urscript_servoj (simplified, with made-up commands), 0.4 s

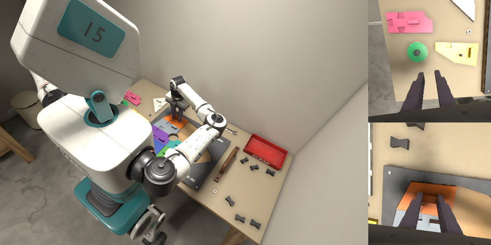R joints 80 7 -86 76 -100 90 69, 485 15 41, 0 0 -100, 0 -100 0, 33. L joints 105 79 -97 130 97 -94 -124, 330 320 137, 0 0 -100, 7 -100 0, 24. Torso joints 391. Base. Camera -118 -414 882, 55 34 -76, 58 -81 5
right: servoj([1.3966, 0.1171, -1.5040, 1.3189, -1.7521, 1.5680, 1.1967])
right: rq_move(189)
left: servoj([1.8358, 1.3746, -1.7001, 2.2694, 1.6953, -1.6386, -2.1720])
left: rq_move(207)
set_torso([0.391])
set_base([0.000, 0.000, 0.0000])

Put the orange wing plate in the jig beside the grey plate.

right: servoj([1.3928, 0.1169, -1.5070, 1.3174, -1.7544, 1.5638, 1.1959])
right: rq_move(160)
left: servoj([1.8362, 1.3736, -1.6995, 2.2682, 1.6964, -1.6395, -2.1721])
set_base([0.000, 0.000, 0.0001])
